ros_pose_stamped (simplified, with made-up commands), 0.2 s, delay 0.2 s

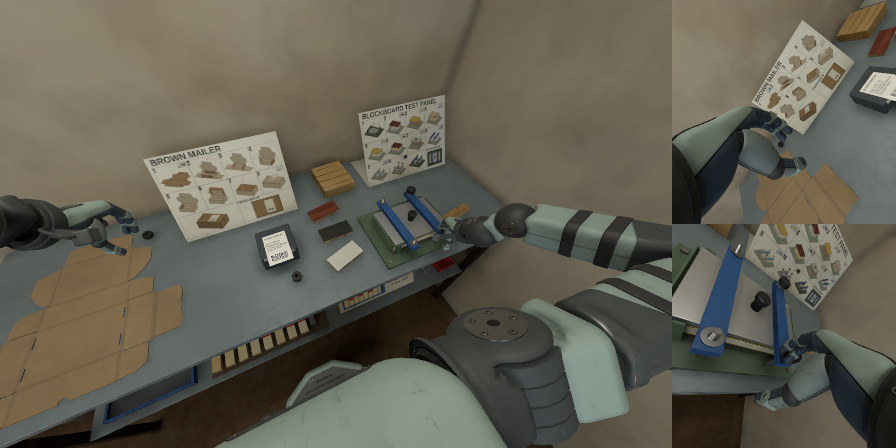R 345 -489 113, 1 0 -100, 82 -57 1, 57, tips 12 1 104, 20 75 106, 3 66 104, -8 34 55. L 479 244 351, 1 0 -100, -99 17 -1, 36, tips 12 -15 104, 20 -63 105, 6 -63 105, -8 -34 55. Base. Head -23 53. Camera 114 -28 697, 56 -24 -79, -39 -92 0
right_pose: {position: {x: 0.3452, y: -0.4890, z: 0.1125}, orientation: {x: 0.886, y: 0.464, z: 0.005, w: 0.001}}
right_gripper: {position: 0.0570}
right_thumb: {thumb_x: 0.0125, thumb_y: 0.0011, thumb_z: 0.1043}
right_index: {index_x: 0.0195, index_y: 0.0753, index_z: 0.1059}
right_middle: {middle_x: 0.0034, middle_y: 0.0662, middle_z: 0.1038}
right_ring: {ring_x: -0.0083, ring_y: 0.0336, ring_z: 0.0553}
left_pose: {position: {x: 0.4791, y: 0.2435, z: 0.3507}, orientation: {x: -0.645, y: 0.764, z: -0.003, w: 0.003}}
left_gripper: {position: 0.0356}
left_thumb: {thumb_x: 0.0123, thumb_y: -0.0152, thumb_z: 0.1043}
left_index: {index_x: 0.0202, index_y: -0.0632, index_z: 0.1053}
left_middle: {middle_x: 0.0056, middle_y: -0.0635, middle_z: 0.1054}
left_ring: {ring_x: -0.0083, ring_y: -0.0340, ring_z: 0.0550}
base: {forward: 0.0000, left: 0.0000, turn_left: 0.000}
head: {pan: -0.398, tilt: 0.919}

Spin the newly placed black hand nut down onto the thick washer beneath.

right_pose: {position: {x: 0.3578, y: -0.5151, z: 0.1077}, orientation: {x: 0.884, y: 0.468, z: 0.002, w: -0.003}}
right_gripper: {position: 0.0672}
right_thumb: {thumb_x: 0.0127, thumb_y: 0.0014, thumb_z: 0.1043}
right_index: {index_x: 0.0203, index_y: 0.0768, index_z: 0.1054}
right_middle: {middle_x: 0.0072, middle_y: 0.0851, middle_z: 0.1050}
right_ring: {ring_x: -0.0083, ring_y: 0.0336, ring_z: 0.0554}
left_pose: {position: {x: 0.4850, y: 0.2430, z: 0.3483}, orientation: {x: -0.645, y: 0.764, z: -0.002, w: 0.001}}
left_gripper: {position: 0.0353}
left_thumb: {thumb_x: 0.0122, thumb_y: -0.0154, thumb_z: 0.1042}
left_middle: {middle_x: 0.0055, middle_y: -0.0637, middle_z: 0.1053}
left_ring: {ring_x: -0.0083, ring_y: -0.0341, ring_z: 0.0546}
base: {forward: 0.0007, left: 0.0003, turn_left: 0.002}
